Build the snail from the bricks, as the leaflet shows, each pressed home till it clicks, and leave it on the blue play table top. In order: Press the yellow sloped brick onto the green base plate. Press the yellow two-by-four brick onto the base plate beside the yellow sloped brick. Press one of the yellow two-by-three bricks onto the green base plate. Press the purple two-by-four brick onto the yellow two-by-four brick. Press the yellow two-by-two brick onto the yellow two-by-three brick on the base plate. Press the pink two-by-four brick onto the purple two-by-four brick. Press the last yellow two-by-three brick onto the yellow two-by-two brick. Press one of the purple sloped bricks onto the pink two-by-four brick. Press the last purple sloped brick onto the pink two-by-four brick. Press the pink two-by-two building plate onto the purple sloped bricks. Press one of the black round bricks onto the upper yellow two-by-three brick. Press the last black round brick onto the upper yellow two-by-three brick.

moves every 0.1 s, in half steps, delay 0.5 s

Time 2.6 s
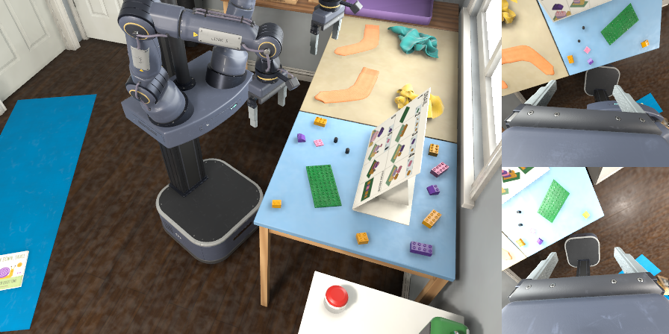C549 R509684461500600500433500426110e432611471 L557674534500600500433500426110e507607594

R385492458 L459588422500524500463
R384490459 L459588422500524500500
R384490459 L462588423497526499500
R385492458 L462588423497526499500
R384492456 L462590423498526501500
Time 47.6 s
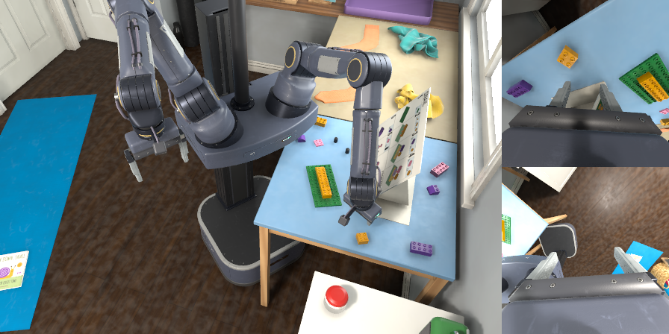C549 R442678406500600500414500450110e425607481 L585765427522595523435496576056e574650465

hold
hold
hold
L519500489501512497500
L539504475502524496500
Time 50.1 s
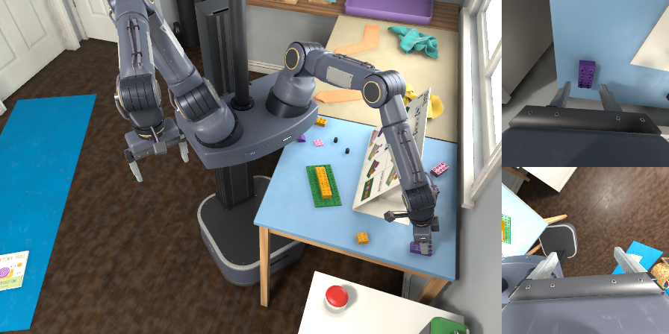C549 R442678406500600500414500450110e425606481 L631770404534594491525500597056e588666466

L501506502500500500460
L501502502500500500460
hold
L499500503500500500460
L499498503500500500469
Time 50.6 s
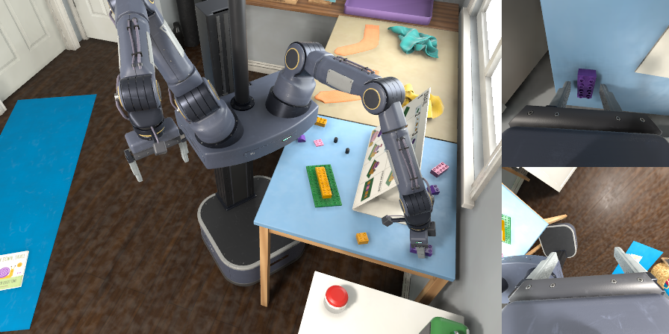C549 R442678406500600500414500450110e425606481 L630777404533594491527500596056e588671465

hold
hold
hold
L498486501
L498474501
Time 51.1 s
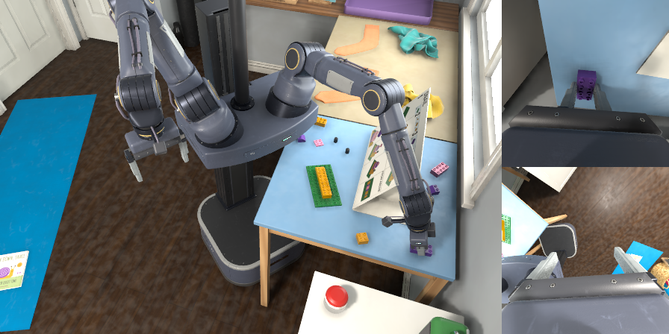C549 R442678406500600500414500450110e425606481 L630778404533594491527500596031e588672465

L500460500
L495452503500498500500
L469450506500484500500
L437454511501466502500
L405460520501448502500
L386468531500436504500
L375474547500430504500
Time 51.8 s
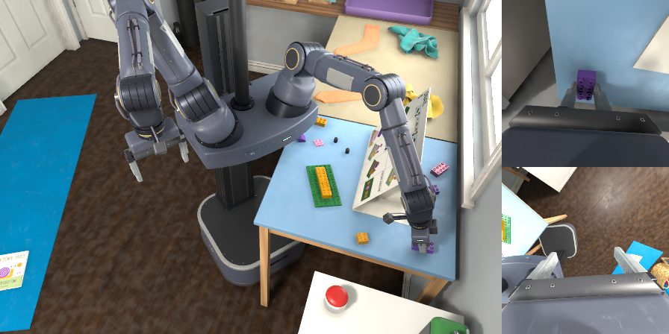C549 R442678406500600500414500450110e425606481 L630772404533594491527500596031e588668465

L376478558500430504500
L377482567499430505500
L379486575499430505500e437452507
L393490590500430504500e442454511
L407496603501430502500
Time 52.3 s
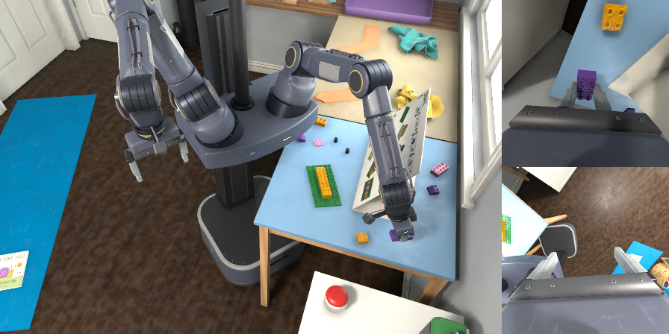C549 R442678406500600500414500450110e425606481 L609762409532595504486501599031e576654463

L420504618501428502500
L439510626503430501500
L456514627504434500500
L465516620504440500500
L471514609504448500500
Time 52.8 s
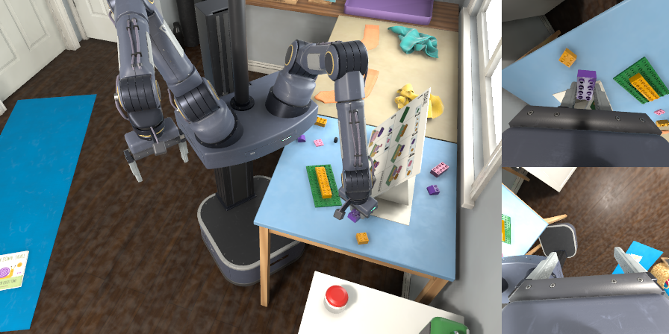C549 R442678406500600500414500450110e425606481 L578758429521596520430501571031e558641464

L476512595504454500500
L480512577504464500500
L486510556503474501500
L491510536501484502500
L495512519501490502500
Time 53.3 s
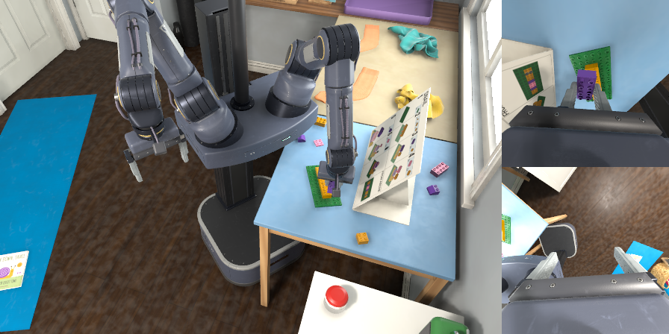C549 R442678406500600500414500450110e425606481 L565761457508595530403500524031e553633469

L499512510
L500510504
L501508502
L501506502
L501504502
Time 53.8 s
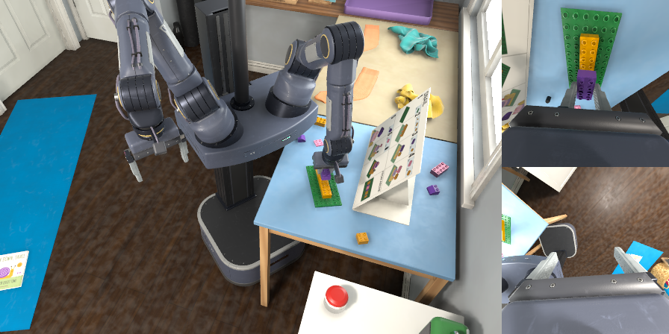C549 R442678406500600500414500450110e425606481 L560764475498594534400500493031e555632470

hold
hold
L498500501
hold
hold
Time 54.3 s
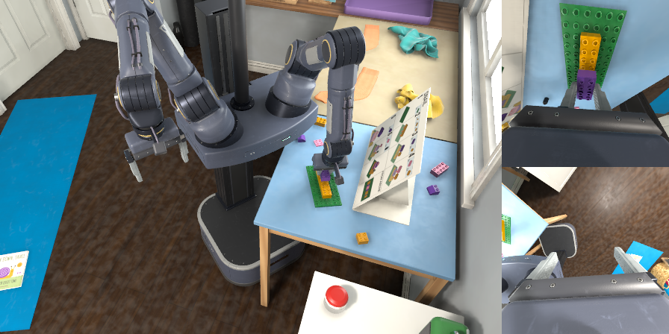C549 R442678406500600500414500450110e425606481 L560767476497594534400500492031e556634468

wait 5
L502506503
L501512502
L501514502
L499512503
L499508503
L501506502497500499500
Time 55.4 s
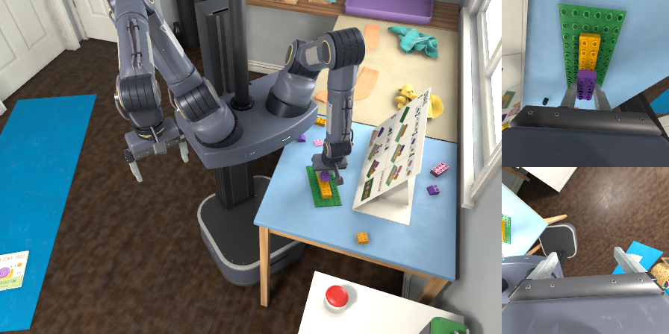C549 R442678406500600500414500450110e425606481 L560767476497594534400500492031e556635467

L501508502
L501512502
L501518502
L502522503
hold
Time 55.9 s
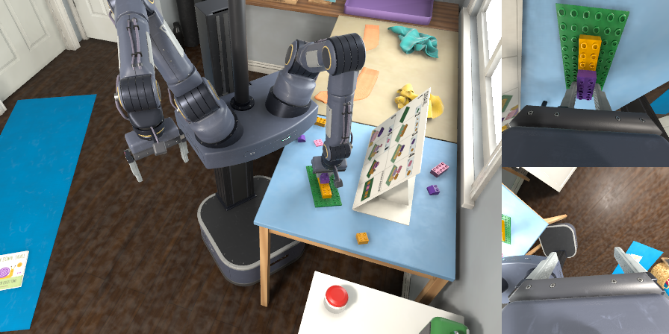C549 R442678406500600500414500450110e425606481 L560770476497594534400500492031e556638465

hold
L502510503
L501504502500500500515
L501502502
hold
hold
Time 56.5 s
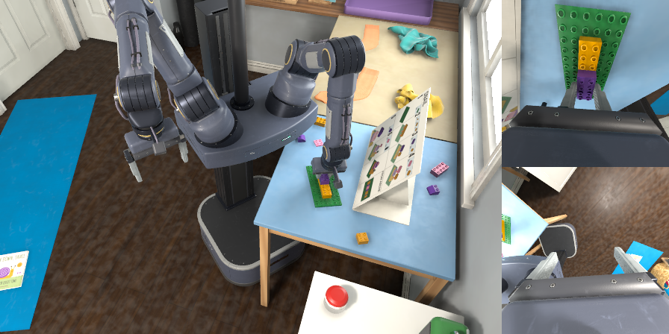C549 R442678406500600500414500450110e425606481 L560771476497594534400500492031e557639465

hold
L500500504
L500496504
L499488503
L500476500
L501462502
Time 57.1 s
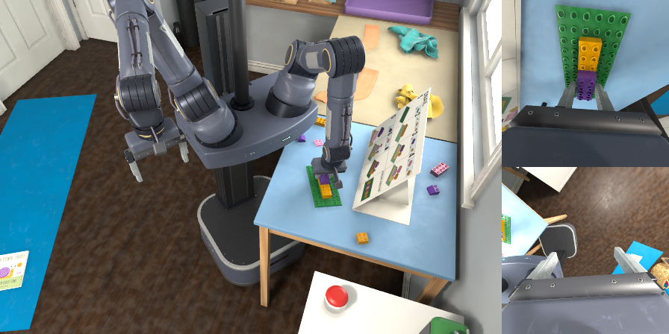C549 R442678406500600500414500450110e425606481 L560772476497594534400500492044e556639465

L502456499
L506460474497500499500
L513474442496500500510e493488511
L521486412493500500500
L525496395493500500500
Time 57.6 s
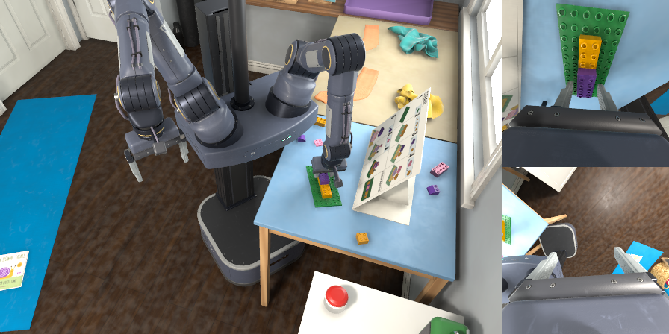C549 R442678406500600500414500450110e425606481 L560769476497594534400500492046e556637466

L529504386490498499500
L532510384490498499500
L539516387490498499500
L543518392490500499500
L551522401490498499500
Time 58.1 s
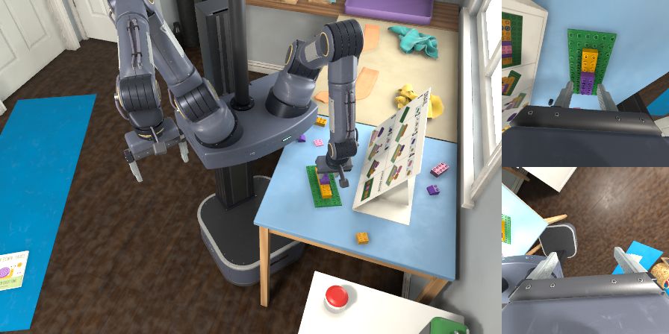C549 R442678406500600500414500450110e425607481 L563761465498595531400500492046e555631470

L553522416491498501500
L549520430493498500500
L543518443493498500500
L533514458
L525508472496500500500
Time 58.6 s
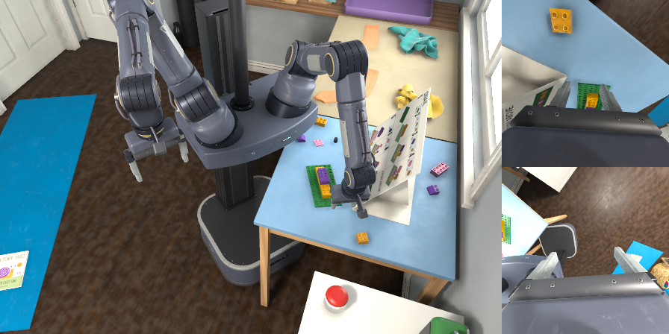C549 R442678406500600500414500450110e425607481 L572764434498597524400500491056e559643463

L513504486497500499500
hold
hold
hold
L501514502499502498500
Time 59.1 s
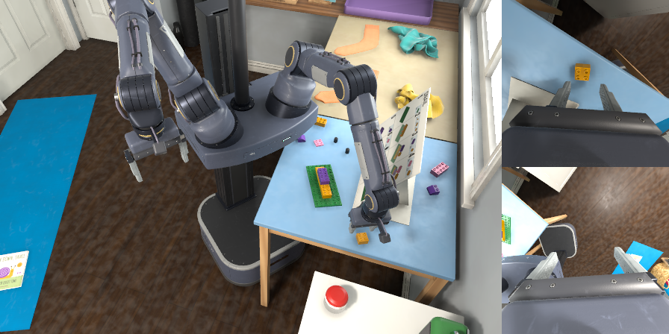C549 R442678406500600500414500450110e425607481 L584769416498598519401500489056e566657458

L502528503
L502532503500502500500
L501526502
L499520503
L499514503498500501460
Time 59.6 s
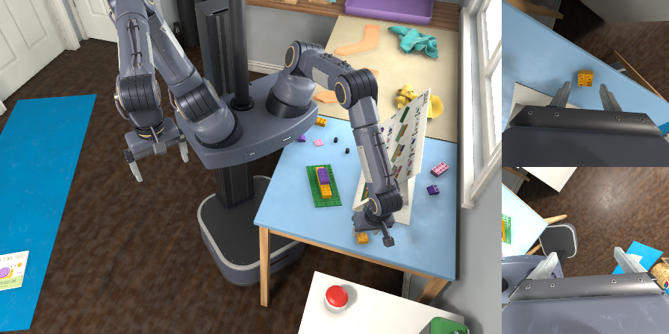C549 R442678406500600500414500450110e425607481 L585770414498598518401500489056e566659458

L501508502498500501460
L501502502500500500460
hold
hold
hold
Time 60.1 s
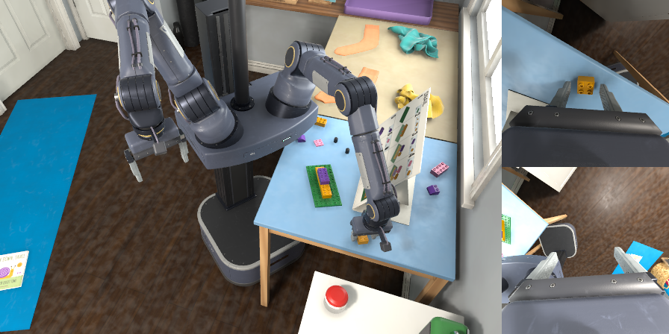C549 R442678406500600500414500450110e425607481 L585777414499598518400500490056e567664456

hold
hold
L501500502500500500460
L501500502500500500468
hold
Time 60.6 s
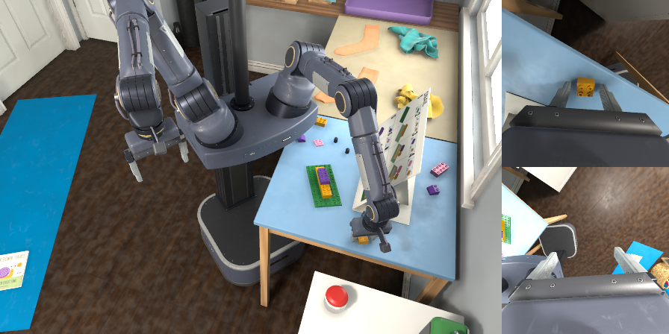C549 R442678406500600500414500450110e425607481 L585778414498598517400500490056e567665456

hold
L499488503
L499474503
L499460503
L498454508
L483452531
L467458559e476428523
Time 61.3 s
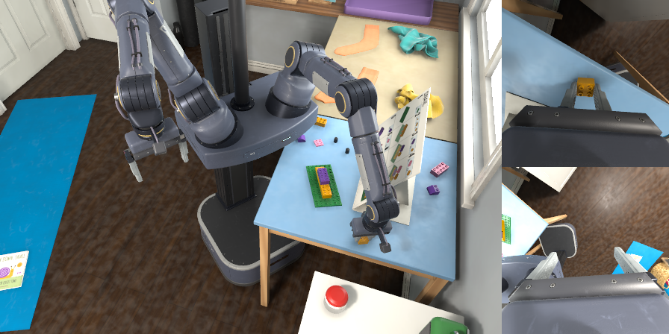C549 R442678406500600500414500450110e425607481 L585778414498598517400500490031e567665456

L451470586
L441480606
L441490613500502500500
L446494610
L453496602
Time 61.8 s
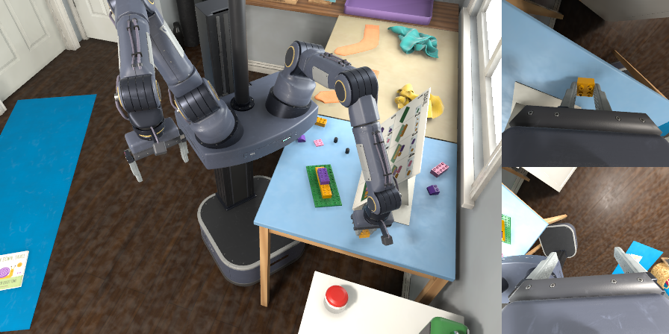C549 R442678406500600500414500450110e425607481 L584769416498598517400500490031e566655459

L461498588
L468500572
L476502551501502502500
L485506534
L492508518
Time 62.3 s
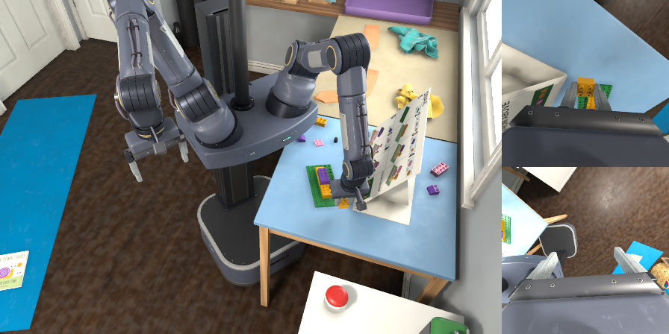C549 R442678406500600500414500450110e425607481 L571764439499599517400500491031e559637467

L496510509
L499512505
L500510504
L501506502
hold
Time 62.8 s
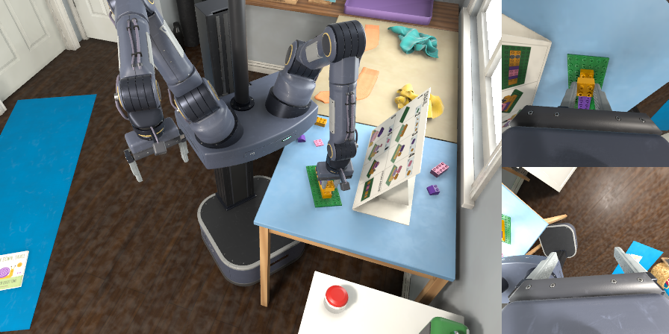C549 R442678406500600500414500450110e425607481 L562764459499599517400500492031e556632470

L500502500
hold
L501500502
hold
hold
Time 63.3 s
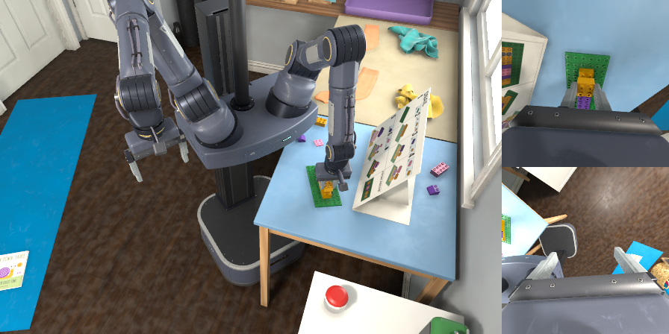C549 R442678406500600500414500450110e425607481 L561767460498598517400500492031e556634469

L501504502
L500510500
L498514501
L499512503
L501508502
L501506502
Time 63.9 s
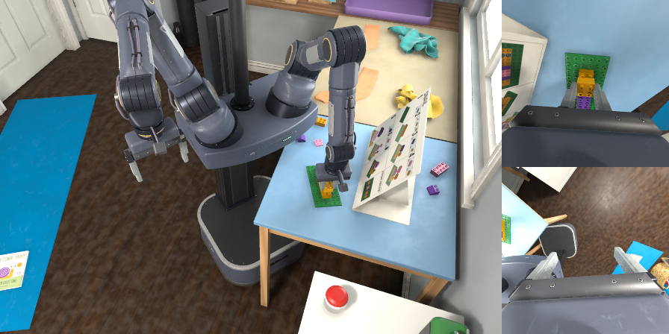C549 R442678406500600500414500450110e425607481 L562767460498598517400500492031e557634469

L499506503
L499508503
L499512503
L499516503
hold
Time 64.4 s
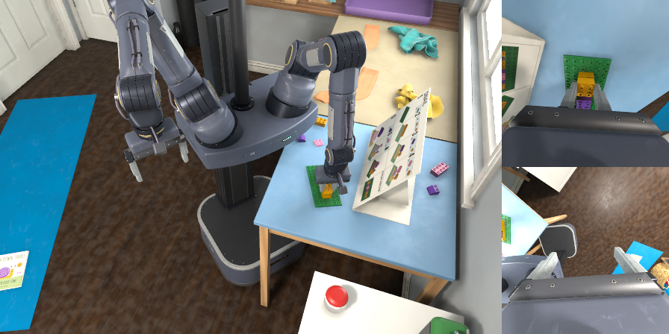C549 R442678406500600500414500450110e425607481 L561770459498598517400500492031e557636467

hold
L501508502
L501504502500500500515
L501502502
hold
hold
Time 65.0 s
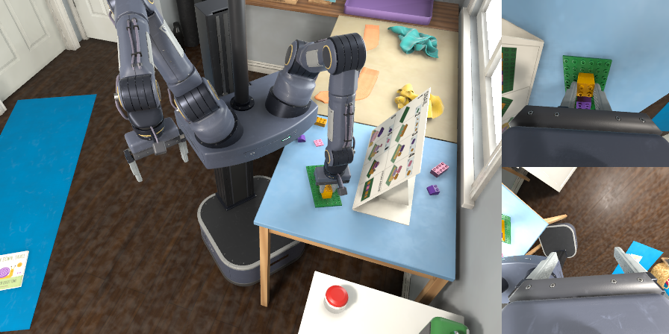C549 R442678406500600500414500450110e425607481 L561772459499598517400500492031e557638466

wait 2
L499496503
L499488503
L499476503
L501462502
L504452502
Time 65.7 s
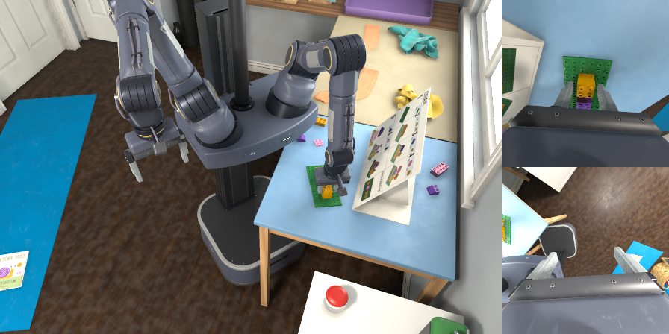C549 R442678406500600500414500450110e425607481 L562772459499598518400500492046e557638466

L516438504500504500500
L534428510500510500528
L554416513500516500500e515442565
L571406514500520500500
L579400517500524500500
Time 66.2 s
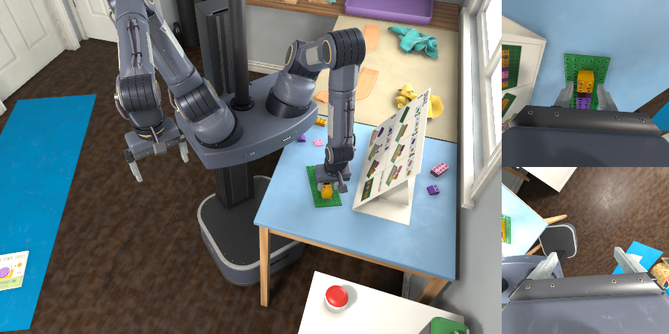C549 R442678406500600500414500450110e425607481 L561767459499598518400500492046e556634468

L584400518502524499500
L589400518502524499500
L589402518502524499500
L589406518502524499500
L592406519500526500500
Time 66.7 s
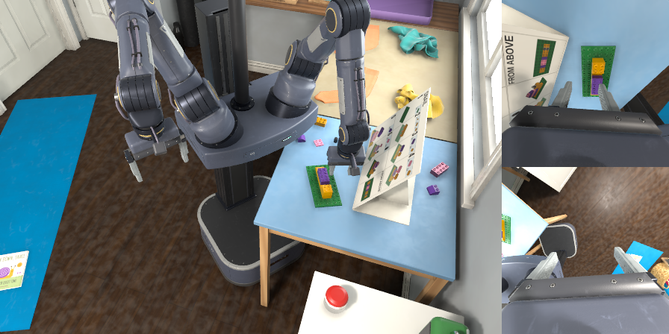C549 R442678406500600500414500450110e425607481 L572747461500599517400500503058e560619484

L596410518500526500500
L604418516501526497500
L615436512501528497500
L622456510502528499500
L624478507500526500500
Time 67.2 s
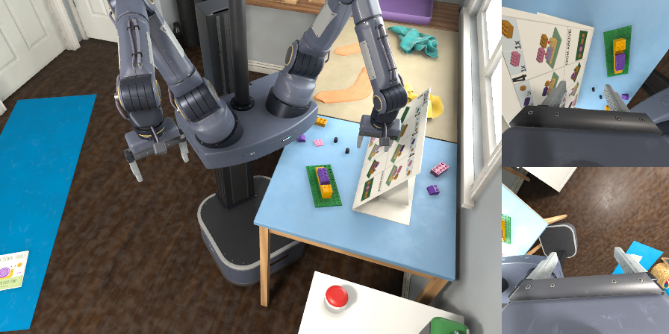C549 R442678406500600500414500450110e425607481 L595721465504598517403500525074e567610507

L632494504499526498500
L630518508499526498500
L621538513500526500500e560550460
L600568521498524501500
L581594527496522500500
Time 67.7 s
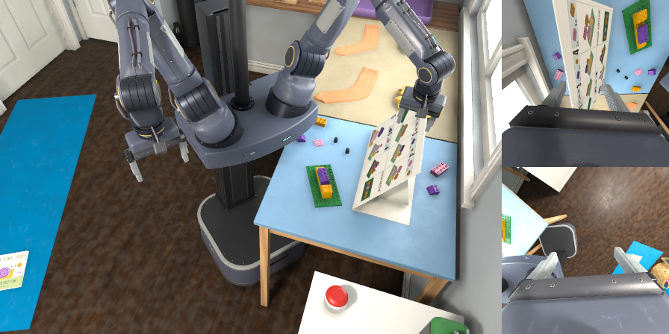C549 R442678406500600500414500450110e425607481 L623703469508598516412500548074e574610514

L556612532496518500500
L540618537496516500500
L527622538495512503500
L519624540495510503500
L510620541495510503500
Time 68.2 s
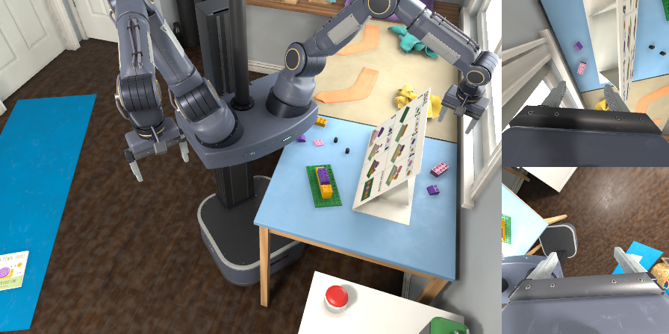C549 R442678406500600500414500450110e425607481 L655709471510599513425499567074e589622505

L504614539495510503500
L505602536497506502500
L506586531498504501500
L507564519498504501500e522544499
L506548515498504501500
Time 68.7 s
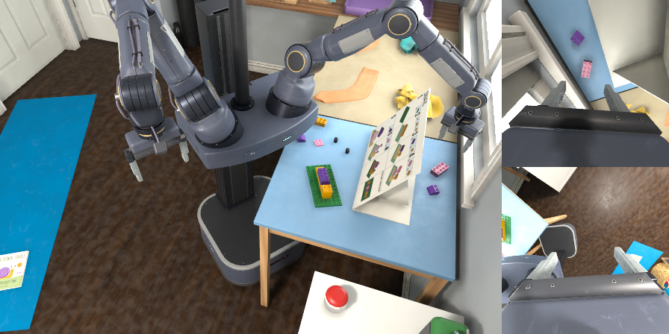C549 R442678406500600500414500450110e425607481 L666740481509599509435499576074e604636505

L503528510
L500514504
L500504500
hold
hold
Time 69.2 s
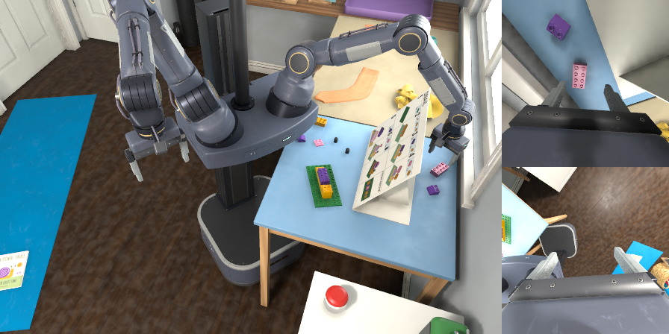C549 R443678406500600500414500450110e425607481 L668766489507600506440500580074e614650506

hold
hold
hold
L498496501
hold
hold
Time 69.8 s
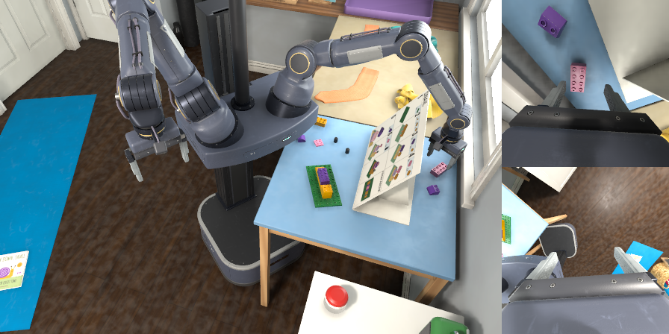C549 R442678406500600500414500450110e425607481 L669770490507600505441500581074e615654506

hold
L497514499
L496528498500502500500
L495534499
L497526499
L498520501
L498512501499500498460
L498506501499500498460
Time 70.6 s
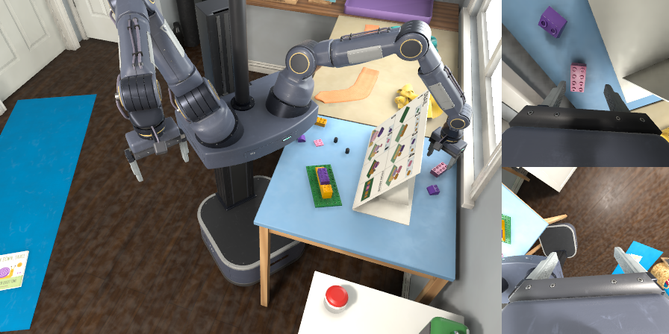C549 R442678406500600500414500450110e425607481 L669770490507600505441500581074e615654506

L498502501500500500460
hold
L500500500500500500460
L498498501500500500460
L498498501500500500465
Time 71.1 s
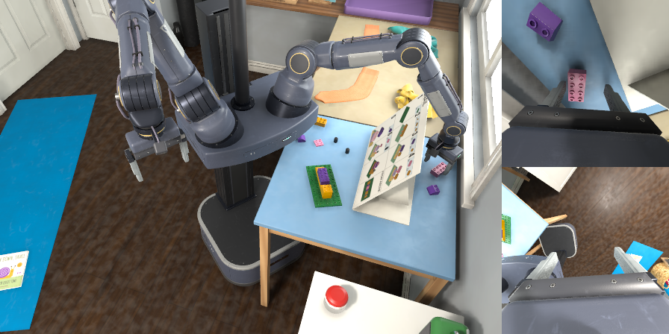C549 R442678406500600500414500450110e425607481 L668778490507600505441500581074e617659505

hold
hold
hold
hold
L498486501
